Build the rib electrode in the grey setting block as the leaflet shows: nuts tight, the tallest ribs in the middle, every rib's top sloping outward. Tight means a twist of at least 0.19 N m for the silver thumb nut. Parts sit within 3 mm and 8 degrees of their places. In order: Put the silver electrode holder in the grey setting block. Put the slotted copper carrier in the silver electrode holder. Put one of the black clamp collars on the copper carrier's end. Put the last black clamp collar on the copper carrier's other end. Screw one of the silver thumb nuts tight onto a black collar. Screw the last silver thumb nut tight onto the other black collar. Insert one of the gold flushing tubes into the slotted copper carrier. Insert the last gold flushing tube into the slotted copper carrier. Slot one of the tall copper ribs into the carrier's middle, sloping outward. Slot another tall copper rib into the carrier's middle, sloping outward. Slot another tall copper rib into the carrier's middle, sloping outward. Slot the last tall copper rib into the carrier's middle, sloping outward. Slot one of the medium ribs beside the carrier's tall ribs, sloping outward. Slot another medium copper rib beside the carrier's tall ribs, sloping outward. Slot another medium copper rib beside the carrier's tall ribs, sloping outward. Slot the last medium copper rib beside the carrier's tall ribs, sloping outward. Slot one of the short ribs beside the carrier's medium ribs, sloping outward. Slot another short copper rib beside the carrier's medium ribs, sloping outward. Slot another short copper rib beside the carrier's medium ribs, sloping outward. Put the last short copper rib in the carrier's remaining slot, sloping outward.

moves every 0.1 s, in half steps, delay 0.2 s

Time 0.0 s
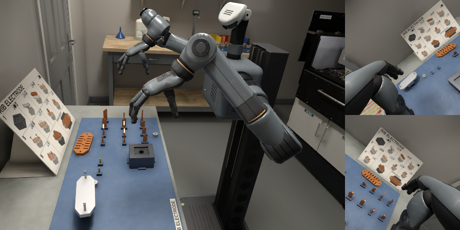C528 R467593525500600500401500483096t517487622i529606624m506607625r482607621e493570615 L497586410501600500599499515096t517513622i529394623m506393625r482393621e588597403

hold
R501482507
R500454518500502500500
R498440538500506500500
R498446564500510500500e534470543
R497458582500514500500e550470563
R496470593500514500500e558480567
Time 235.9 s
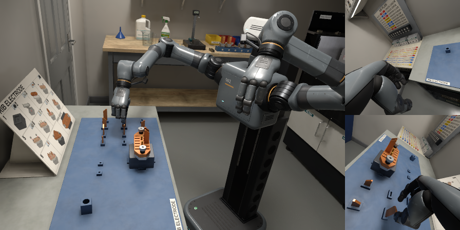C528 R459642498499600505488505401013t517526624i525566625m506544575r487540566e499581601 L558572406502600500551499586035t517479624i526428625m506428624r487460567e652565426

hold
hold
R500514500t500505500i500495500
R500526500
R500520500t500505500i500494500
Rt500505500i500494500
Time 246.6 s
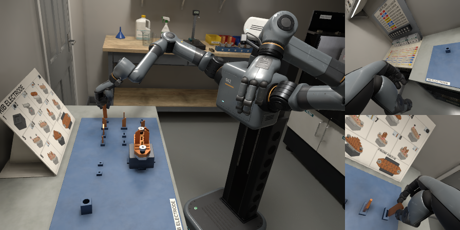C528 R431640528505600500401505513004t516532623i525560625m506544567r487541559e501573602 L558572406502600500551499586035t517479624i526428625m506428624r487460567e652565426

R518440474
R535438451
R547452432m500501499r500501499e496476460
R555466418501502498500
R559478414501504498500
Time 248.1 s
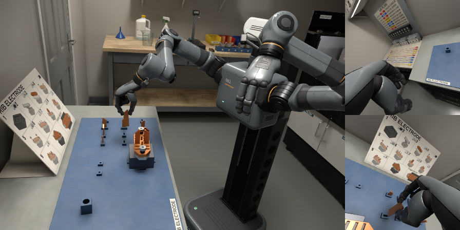C528 R470619473506600501402506517005t516532623i525560625m506545563r486542557e504563558 L558571406502600500551499586035t517479624i526428625m506428624r487460567e652565426

R535516451e517510450
R514532478
R502524496
hold
R499500502
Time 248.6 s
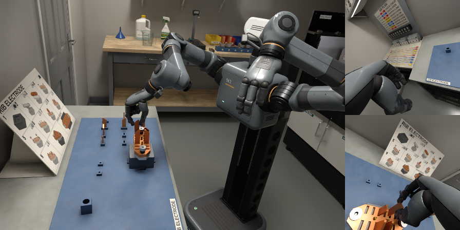C528 R479622459506600501402505518005t517532623i525560625m506545563r486543557e508565546 L558572406502600500551499586035t517479624i526428625m506428624r487460567e652565426

hold
hold
hold
R500502500
R502504496500498500500
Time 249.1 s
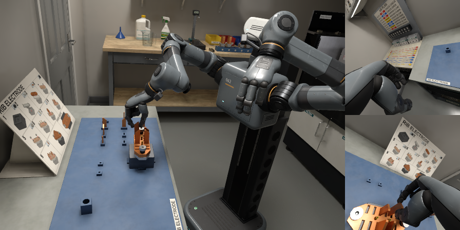C528 R479622459506600501402505518005t517532623i525560625m506545563r486543557e507565546 L558572406502600500552499586035t517479624i526428625m506428624r487460567e652565426

R501504494500496500500
R501506494500496500500
R502508496
R503508499
R503508499499498502500
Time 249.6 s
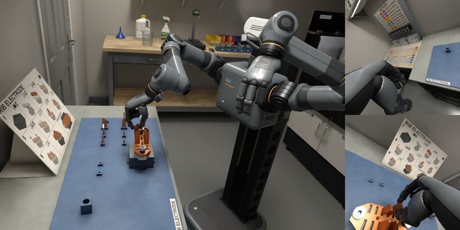C528 R480624458506600501401506516005t517532623i525560625m506545563r486543557e507566546 L558572406502600500551499586035t517479624i526428625m506428624r487460567e652565426

R502508501
R502508501501500503500
R502508501500500504500
R503506499
R502502501
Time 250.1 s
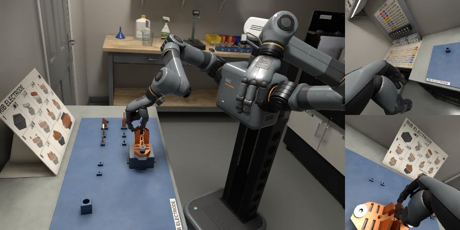C528 R480626458503600501401503515005t517532623i525560625m506545563r486543557e507567545 L558572406502600500551499586035t517479624i526428625m506428624r487460567e652565426

hold
hold
R500500500t502508498
Rt501504499i499496499
R498500499t500499500i500501500
hold
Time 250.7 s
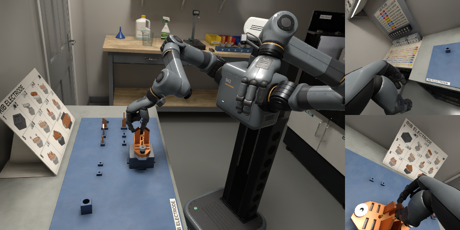C528 R480626458503600501401503515005t517532623i525560625m506545563r486543557e507567546 L558572406502600500551499586035t517479624i526428625m506428624r487460567e652565426

R497498501t500498500i500501500
R497496501t500498500i500502500
R497492501t500497500i500503500
R498478499t500497500
R498464504500498500500
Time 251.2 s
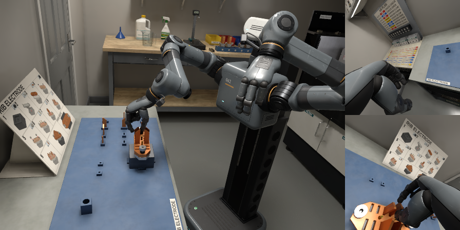C528 R479626458503600501401503515010t517528623i525564625m506545563r486543557e507567546 L558572406502600500551499586035t517479624i526428625m506428624r487460567e652565426

R493454521499488502500
R486456544499474502500t501500500i500501500m500499504r500498504e484472569
R476478567497460501500m500498507r500498506e474480601
R470506582497450501500m500499508r500498507e469496624
R469522588497448501500m500500507r500499505e475510634
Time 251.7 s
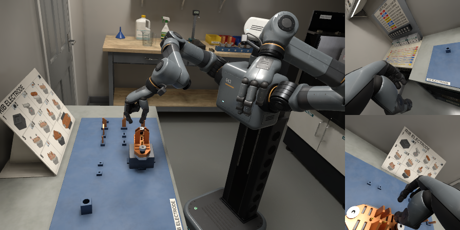C528 R477616464502600501400502501012t517526623i525565625m506544565r487542559e504562559 L558572406502600500551499586035t517479624i526428625m506428624r487460567e652565426

R472524587497448501500t499500500m500500505r500499504e486518633
R471522584497446501500m500500503e498524632
R471522584496446500500e510526623
R470522586496446500500r500500501e521524615
R469522588496448500500
